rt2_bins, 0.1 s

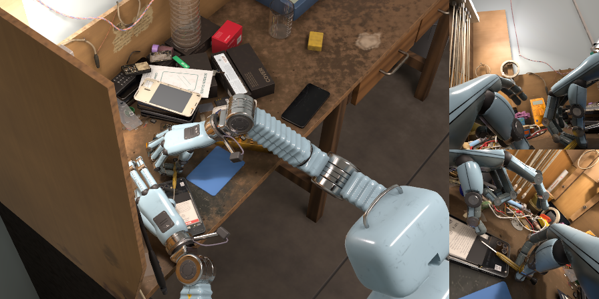R 809 -9 779, 1 -1 -100, 74 67 0, 2, tips 16 79 126, 25 98 127, 6 98 126, -12 130 122, -27 133 106. L 791 77 827, 59 -54 -59, -73 -5 -68, 108, tips 14 -29 126, 25 -155 128, 6 -155 127, -9 -63 72, -21 -61 62. Camera 79 683 2145, 39 -47 -79, -77 -64 0

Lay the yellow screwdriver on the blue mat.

0 129 127 130 128 128 128 255 128 128 128 128 128 128 128 128 128 128 128 128 128 128 128 128 128 127 128 128 128 0 128 128 128 128 128 128 128 128 128 128 128 128 128 128 128
